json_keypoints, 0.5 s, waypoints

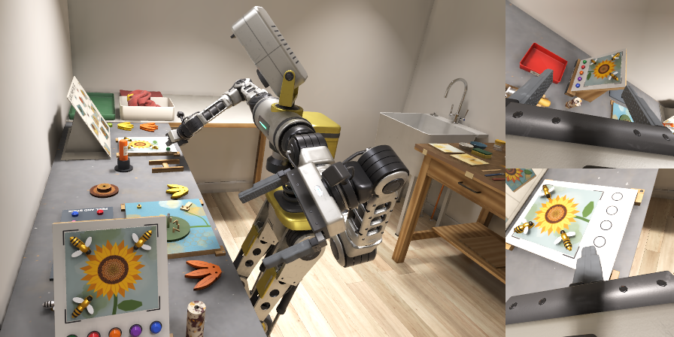R 372 -550 51, 45 -62 -64, -82 -58 0, 0. L 300 618 352, 85 -10 -51, 14 -90 41, 110. Base. Camera 467 1085 660, -27 -88 -39, -96 25 12
{"right": {"points": [318.1, -474.6, 128.1, 379.8, -543.8, 51.2, 363.5, -555.4, 51.1]}, "left": {"points": [197.6, 629.9, 412.8, 309.3, 559.6, 378.2, 290.9, 676.7, 324.9]}, "base": [0.0, 0.0, 0.000]}

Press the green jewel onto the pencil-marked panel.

{"right": {"points": [318.1, -474.6, 114.3, 379.9, -543.6, 37.4, 363.2, -555.5, 37.3]}, "left": {"points": [197.6, 629.9, 412.7, 309.3, 559.6, 378.1, 290.9, 676.7, 324.8]}, "base": [0.1, 0.0, 0.000]}
